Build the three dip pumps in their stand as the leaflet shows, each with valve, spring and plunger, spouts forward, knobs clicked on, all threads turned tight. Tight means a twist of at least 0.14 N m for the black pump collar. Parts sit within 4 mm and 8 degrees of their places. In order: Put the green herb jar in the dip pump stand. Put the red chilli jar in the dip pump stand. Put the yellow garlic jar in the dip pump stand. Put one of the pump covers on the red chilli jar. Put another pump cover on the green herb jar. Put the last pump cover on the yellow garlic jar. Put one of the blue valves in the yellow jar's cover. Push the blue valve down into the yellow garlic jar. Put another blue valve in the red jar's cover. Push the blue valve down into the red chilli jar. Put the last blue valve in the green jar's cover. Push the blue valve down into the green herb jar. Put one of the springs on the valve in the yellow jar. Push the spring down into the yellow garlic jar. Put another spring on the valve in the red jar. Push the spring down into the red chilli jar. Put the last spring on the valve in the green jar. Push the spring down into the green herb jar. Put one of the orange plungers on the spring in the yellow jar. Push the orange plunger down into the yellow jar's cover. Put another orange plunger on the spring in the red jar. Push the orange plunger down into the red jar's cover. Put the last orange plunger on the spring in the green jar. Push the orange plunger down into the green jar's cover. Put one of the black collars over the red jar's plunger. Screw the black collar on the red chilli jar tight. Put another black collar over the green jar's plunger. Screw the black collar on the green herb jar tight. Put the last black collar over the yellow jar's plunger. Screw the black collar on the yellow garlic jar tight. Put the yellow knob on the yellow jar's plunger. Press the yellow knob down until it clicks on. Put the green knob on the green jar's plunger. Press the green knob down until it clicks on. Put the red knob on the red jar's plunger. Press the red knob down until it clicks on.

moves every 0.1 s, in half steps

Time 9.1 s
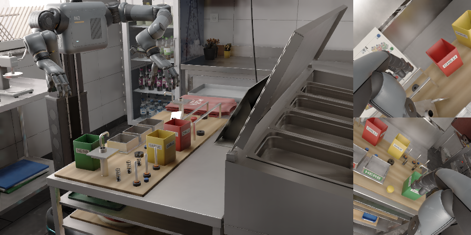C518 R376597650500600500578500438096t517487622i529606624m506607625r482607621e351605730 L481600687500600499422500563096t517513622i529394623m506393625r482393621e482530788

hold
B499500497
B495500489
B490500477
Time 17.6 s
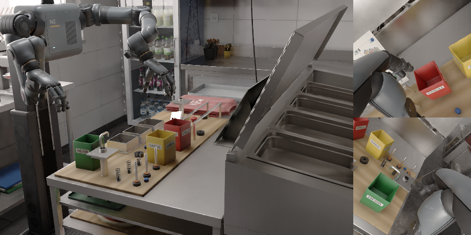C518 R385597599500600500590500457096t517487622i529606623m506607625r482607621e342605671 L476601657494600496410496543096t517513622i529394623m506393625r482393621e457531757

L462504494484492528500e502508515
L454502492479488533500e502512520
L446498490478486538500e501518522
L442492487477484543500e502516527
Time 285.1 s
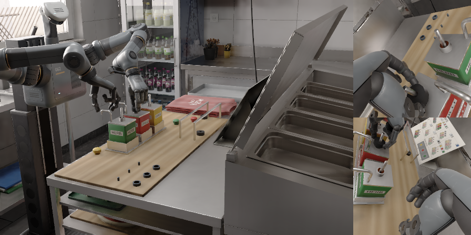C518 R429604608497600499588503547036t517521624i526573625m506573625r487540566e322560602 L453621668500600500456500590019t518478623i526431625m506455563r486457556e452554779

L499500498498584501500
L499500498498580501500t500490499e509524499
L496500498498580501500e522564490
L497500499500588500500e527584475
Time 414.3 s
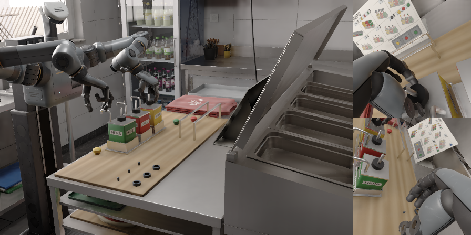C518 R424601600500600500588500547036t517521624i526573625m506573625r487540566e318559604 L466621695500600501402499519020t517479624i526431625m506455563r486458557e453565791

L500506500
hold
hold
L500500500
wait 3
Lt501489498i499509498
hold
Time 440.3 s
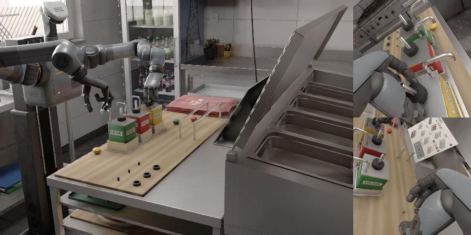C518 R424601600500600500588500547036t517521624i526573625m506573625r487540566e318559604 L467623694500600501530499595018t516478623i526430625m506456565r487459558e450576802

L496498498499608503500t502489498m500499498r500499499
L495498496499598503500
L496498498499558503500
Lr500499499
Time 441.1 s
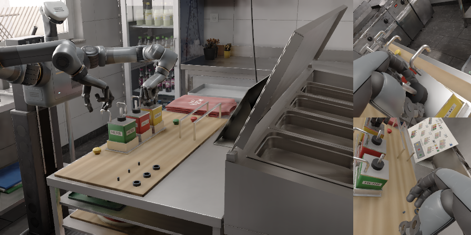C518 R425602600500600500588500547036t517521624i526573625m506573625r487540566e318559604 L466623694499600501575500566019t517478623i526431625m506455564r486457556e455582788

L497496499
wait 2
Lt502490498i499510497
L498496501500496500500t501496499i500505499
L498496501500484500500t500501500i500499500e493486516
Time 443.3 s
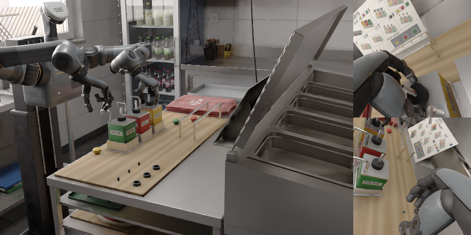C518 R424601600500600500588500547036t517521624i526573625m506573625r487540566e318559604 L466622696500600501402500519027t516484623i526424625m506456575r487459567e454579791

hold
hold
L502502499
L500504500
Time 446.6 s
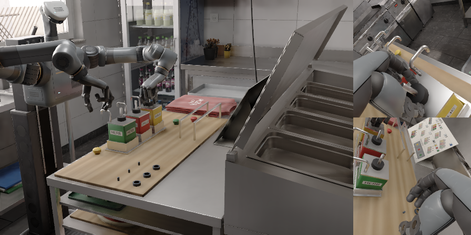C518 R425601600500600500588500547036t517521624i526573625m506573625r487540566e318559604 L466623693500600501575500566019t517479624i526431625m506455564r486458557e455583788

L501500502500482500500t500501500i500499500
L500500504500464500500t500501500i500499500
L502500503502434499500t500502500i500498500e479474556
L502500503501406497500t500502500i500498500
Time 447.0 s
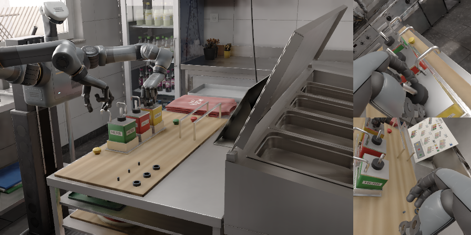C518 R424602600500600500588500547036t517521624i526573625m506573625r487540566e318559604 L467623694500600502545499589023t516481624i526428626m506455564r486458557e453580795

L503500505501398497500t501506500i501494500m500501502r500501502
L500498504499404498500t501504499m500500506r500501505
L499498503499408498500t500502500i500497500m500502507r500501505
L499500503501408497500m500501507r500501506e490504519
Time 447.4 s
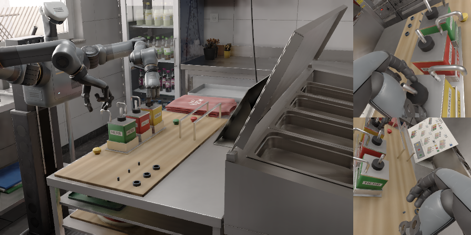C518 R424601600500600500588500547036t517521624i526573625m506573625r487540566e318559604 L467622695499600502475498597028t517485624i526423625m506457570r487459561e447574806

L499502503501404497500t500499500m500500505r500501505
L498502504501398497500m500499504r500501504
L497500502501392497500
L497498502501388497500r500500501
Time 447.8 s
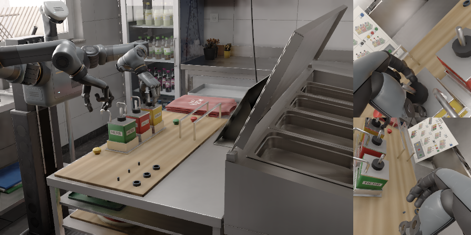C518 R424601600500600500588500547036t517521624i526573625m506573625r487540566e318558604 L466622695499600501415499552027t517484624i526424626m506456575r487460566e450578802

L498500501501400497500r500500501e534506423
L500500500502444496500
L500498500503482498500
hold
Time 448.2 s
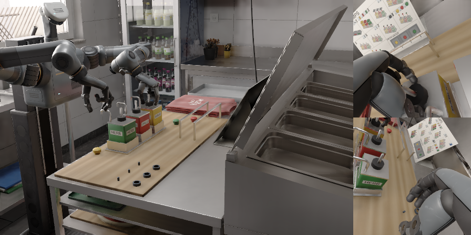C518 R424601600500600500588500547036t517521624i526573625m506573625r487540566e318560604 L466622695500600501402500519027t517484624i526424626m506456575r487460567e454579791

hold
hold
L500502500t500499500i500503499
L499502498t500495500i499507499
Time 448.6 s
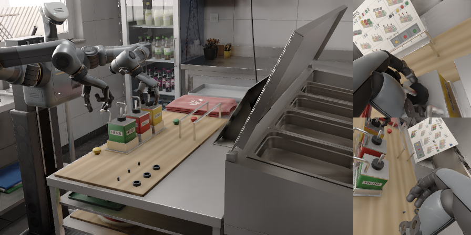C518 R424601600500600500588500547036t517521624i526573625m506573625r487540566e318560604 L466623695500600501402500519026t517483624i526425625m506456575r487460567e454579791

hold
L498500501500502500500
Lt500496500i500499500
L500500500500506500500t500499500i500502500
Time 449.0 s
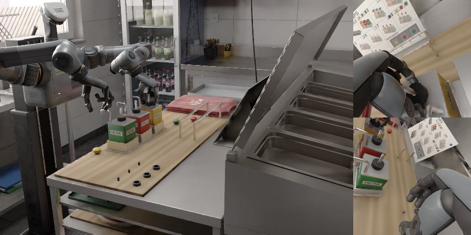C518 R424601600500600500588500547036t517521624i526573625m506573625r487540566e318560604 L466623695500600501402500520021t517479624i526428625m506456575r487460567e454579791

L500500500500518500500t500495499i499506499m500500498r500500498
L500500500498534501500t500493498i499509498m500500497r500500497
L502502499499566503500
L503502498499594503500t500492499i499509498m500500497r500500497e467482572
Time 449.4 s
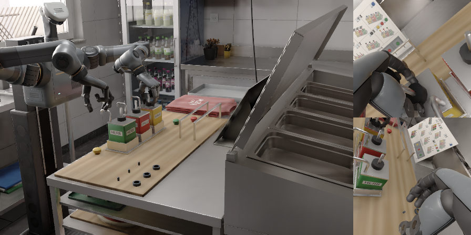C518 R424601600500600500588500547036t517521624i526573625m506573625r487540566e318560604 L466623695499600502416499555019t516478623i526430624m506456572r487460564e452579798

L502500499499604503500t501491499m500500497r500500497
L502500499499602503500t502489498i499510498m500500497
L502500496498598504500i499512497m500500497r500500497
L502500496498594504500m500500497
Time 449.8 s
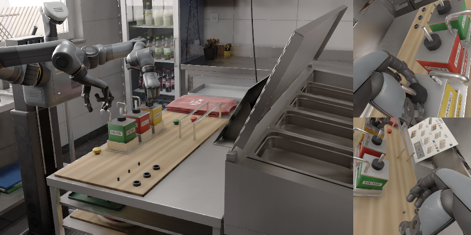C518 R424601600500600500588500547036t517521624i526573625m506573625r487540566e318559604 L466623694500600502476498597018t517478623i526430624m506456568r487460560e447575806

L501500497498594504500m500500497r500500497
L500500496498598501500t501489498m500500497r500499498
L497500495499602503500
L497500495499606503500i499511498m500499498r500499499e534530423
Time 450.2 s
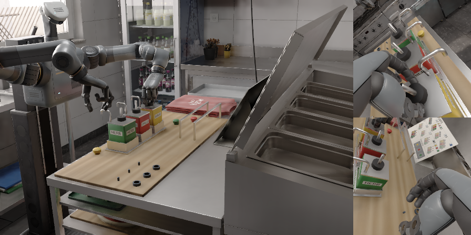C518 R424601600500600500588500547036t517521624i526573625m506573625r487540566e318559604 L466623694500600501547499588018t517478623i526431624m506456565r487459558e451579799

L495500496499598503500
L495498496499558503500r500499499
hold
L498500501502502499500
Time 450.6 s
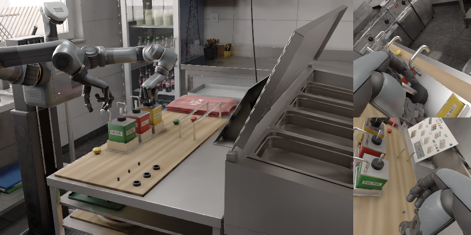C518 R424601600500600500588500547036t517521624i526573625m506573625r487540566e318559604 L466623693499600500575500566019t517479623i526431625m506455564r487458557e455582788

hold
Li499510497m500500499r500499499
Lt501495499i500505499
Lt500501500i500499500m500500501r500501500
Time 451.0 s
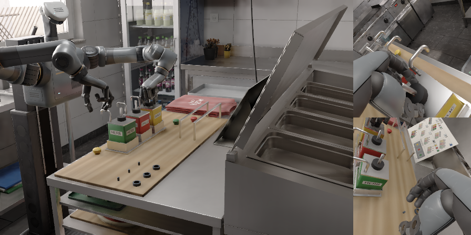C518 R424601600500600500588500547036t517521624i526573625m506573625r487540566e318559604 L466623693500600501575500566020t517479623i526431625m506455563r486457556e455582788

L500500500500490500500m500500501r500501501
L500500500500474500500t500501500i500498500
L503500501502446499500t500501500i500498500e483480547
L504500502501414497500t500503500i500496500
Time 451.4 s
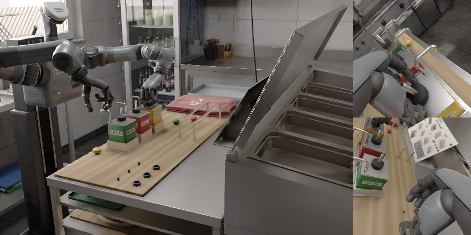C518 R425601600500600500588500547036t517521624i526573625m506573625r487540566e318559604 L467623693500600502552499585023t516481623i526428625m506455564r487458557e454581793

L501498506501398497500t501504500i501495500m500501504r500501504
L499500505499400498500t500503500m500500506r500501505
L499500503499406498500t500501500m500500506r500502506
L501500502499408498500t500499500m500500506r500501506
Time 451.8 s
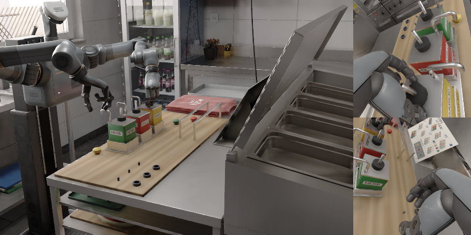C518 R424601600500600500588500547036t517521624i526573625m506573625r487540566e318559604 L466623694499600502482498598028t517484623i526424625m506455570r487460563e448575805

L499500503501408497500m500501505e497512506
L498500504501402497500
L498498504501394497500
L498498501501388497500
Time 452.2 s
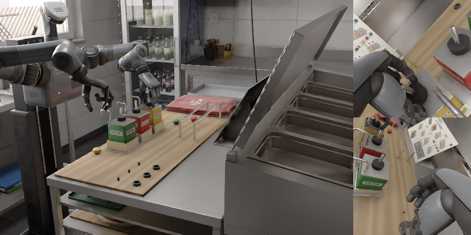C518 R424601600500600500588500547036t517521624i526573625m506573625r487540566e318559604 L466623695499600501419498559027t517483623i526424625m506456574r487460566e449578803

L498500501501392497500e537510419
L498500501502426496500
L498500501503470498500
L499500503502494499500
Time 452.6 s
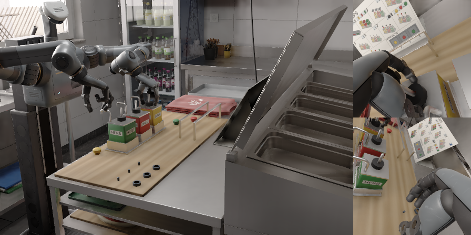C518 R424602600500600500588500547036t517521624i526573625m506573625r487540566e318559604 L466623695500600501402499519027t517483623i526424625m506456574r487460566e454579791

hold
Lt500498500i500502500
Lt500495500i500505500
hold
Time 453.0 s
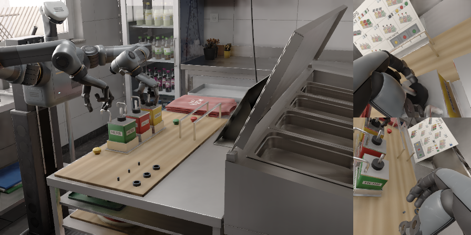C518 R424601600500600500588500547036t517521624i526573625m506573625r487540566e318559604 L466623695500600501402500519023t517481623i526427625m506456574r487460566e454579791

Lt500496500i500505500
L501500502500502500500t500501500i500505500
Lt500499500i500502500
L500500500501504502500t500493499i499507498m500500499r500500499
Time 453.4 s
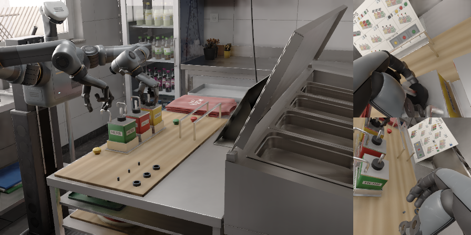C518 R424601600500600500588500547036t517521624i526573625m506573625r487540566e318559604 L466623695500600501402500521021t517481624i526429625m506456574r487460566e454579791

L500500500501514502500t501486498i499512497m500500497r500500497
L500500500498530501500t501484497i499514496e488492528
L500500500498558501500m500500497r500500497
L502500499499586503500t502484496i499515496m500500497r500500497
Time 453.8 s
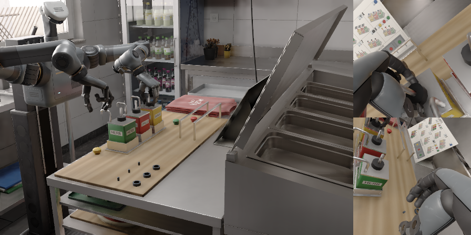C518 R424601600500600500588500547036t517521624i526573625m506573625r487540566e318559604 L466623695499600502414499551018t516478623i526431625m506456571r487460563e452578797

L502500499499602503500m500500497
L503500498497604502500m500500497r500500497e472478544
L503498498497580502500
L502498499498548501500t503485497i499516496m500500497r500499497
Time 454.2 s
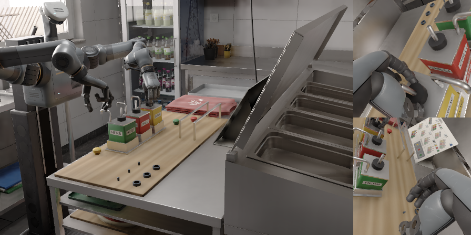C518 R424601600500600500588500547036t517521624i526573625m506573625r487540566e318559604 L466623695500600501463499593018t516478623i526430625m506456568r487460560e447575806

L501498497498532501500
L499498498498530501500
L497498499500530500500t501484497m500499497r500499499
L499498498501528502500
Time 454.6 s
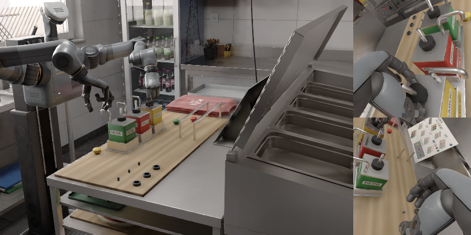C518 R425601600500600500588500547036t517521624i526573625m506573625r487540566e318559604 L467623694500600501484499599018t518478623i526431625m506456565r487459558e447574806

L499498498501522502500
L497498499500514500500r500499499
L497498499500510500500
L497498499500510500500
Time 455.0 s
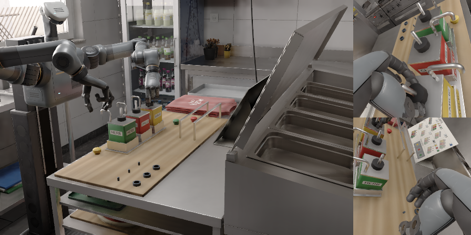C518 R425601600500600500588500547036t517521624i526573625m506573625r487540566e318559604 L467623694500600501494499600019t518478624i525431625m506455563r486458557e447575805

L498500501500496500500
hold
Lt499484496i499515496
hold
hold
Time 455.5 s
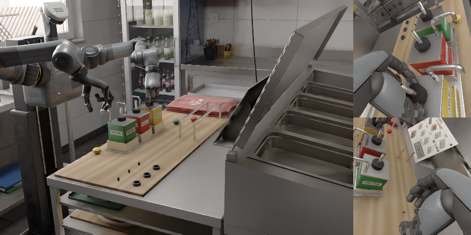C518 R424601600500600500588500547036t517521624i526573625m506573625r487540566e318559604 L466623694499600501491499600018t517478623i525431625m506455563r486457556e447575806

L499498498500506500500
L499498498500512500500
L499498498500514500500
L499496498500512500500
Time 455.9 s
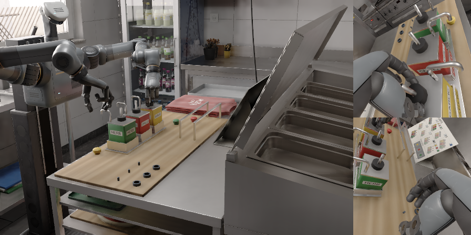C518 R424601600500600500588500547036t517521624i526573625m506573625r487540566e318559604 L466623694500600501498499600019t517478623i525431625m506455563r486457556e448575805

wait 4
L499498498500502500500
hold
hold
Lt499488498i499511497
Lt500496499i500504499
Lt500501500i500499500
Lt500501500
Lt500501500i500498500
Lt500501500i500497500
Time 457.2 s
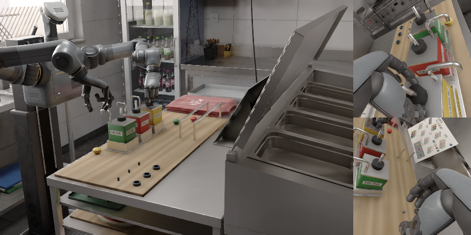C518 R424601600500600500588500547036t517521624i526573625m506573625r487540566e318559604 L466623694500600501500499600022t517481624i526430625m506455563r486457556e448575804

Lt500504500i501494500m500500502r500501502
Lt500504500m500501506r500501505
L500500500m500502507r500501505
Lt499500500m500501507r500501506
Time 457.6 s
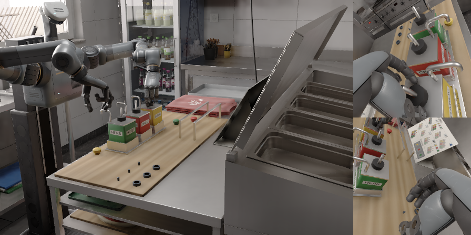C518 R424601600500600500588500547036t517521624i526573625m506573625r487540566e318559604 L466623694500600501500499600028t517485624i526424625m506456568r487459561e448575804

Lt500499500m500500506r500501505
Lr500501504
Lt500499500r500500503
hold
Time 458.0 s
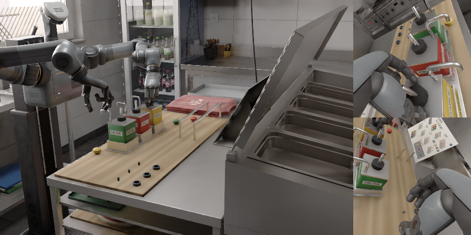C518 R424601600500600500588500547036t517521624i526573625m506573625r487540566e318559604 L466623694500600501500499600027t517484624i526424625m506456574r487460566e448575804

Lm500500501r500500501
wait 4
L501498502
hold
hold
hold
Rt500499500i500502500m500499500
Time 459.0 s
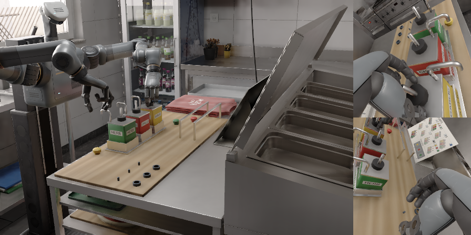C518 R424601600500600500588500547036t517521624i526573625m506573625r487540566e318559604 L467622694500600501500499600027t517484624i526424625m506456575r487460567e448575805

Rt500492501i501510502m500492496
Rt500480501i502521501m500479480
Rt500472499i503527499m500472462
Rt500474497i502522497m500480457
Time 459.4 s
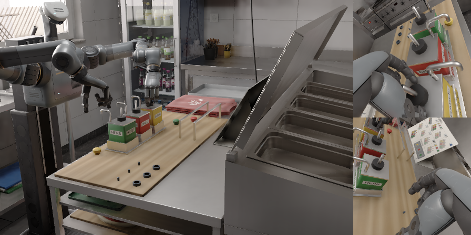C518 R424601600500600500588500547057t517499624i528597626m506547596r487540566e318559604 L467622694500600501500499600027t517484624i526424625m506456575r487460567e448575805

Rm500492471
Rm500498489
Rm500500496
hold
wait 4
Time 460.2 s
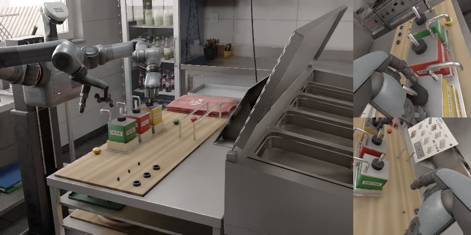C518 R424601600500600500588500547070t517487622i529605624m506544575r487540566e318559604 L466622694500600501500499600027t517484624i526424625m506456575r487460567e448575805

R495502515500494500500t500510502i499492501 L500482500
R489506534500488500500t500515502i499487501 L500460500
R483516551500480500500t500517501i499485501 L500434500
R478532561500474500500t500512500i499487500 L505418504
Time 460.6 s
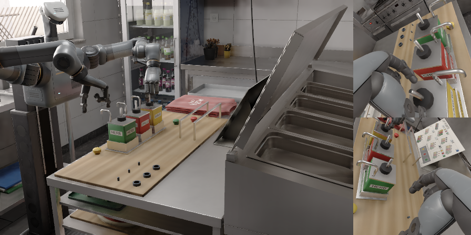C518 R422603606500600500584500555051t517501624i528593625m506544575r487540566e317559604 L467614694500600501500499600027t517484624i526424625m506456575r487460567e448573804

R478554559500470500500t500511500i499488500 L529424523500498500500
R483572551500468500500t500508500i499489500 L558442541500494500500
R487582546500468500500t500508500i500495500 L576460551500492500500e487484517
R487586542500468500500t500502500i500499500 L583474556498494501500e487488517
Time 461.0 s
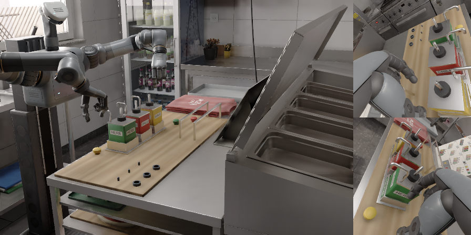C518 R418618618500600500569500573033t517512624i527579625m506544575r487540566e317560604 L477601701500600501497499600027t517484624i526424625m506456575r487460567e446569806

R488588539501468502500t500505500i500496500m500500499r500500499 L584484558500494500500
R488586539500470500500t500501500i500498500m500499500r500500501 L582492559500492500500
R488584535500474500500t500501500i500496500m500500499r500500501 L584498558499492498500
R490578527500478500500i500501500m500500501r500500501 L584504558499494498500
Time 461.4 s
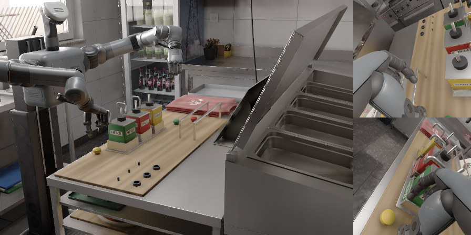C518 R416636626500600500550500586029t517515624i526577625m506544575r487540567e321565601 L495599714500600500491500600027t517484624i526424625m506456575r487460567e445569808

R494562517500486500500i500501500 L581508557502494499500
R499542505 L574510552502492499500
R500522500 L558510541
L538506529499496498500
